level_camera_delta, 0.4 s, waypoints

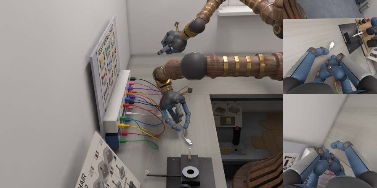R 76 718 1778, -67 63 38, 55 78 -32, 0, tips 0 27 136, 17 0 179, 0 -26 93, -17 0 178. L 141 909 1282, 30 68 -67, 28 -73 -62, 0, tips 0 -27 137, 17 0 179, 0 26 93, -17 0 179. Base. Camera 962, -3 49 87, 100 6 0

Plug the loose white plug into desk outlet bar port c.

R500500500t500508484i500500500m500501516r500500499 L502504496500499500500t500493485i500500500m500498516r500500500 B500500500
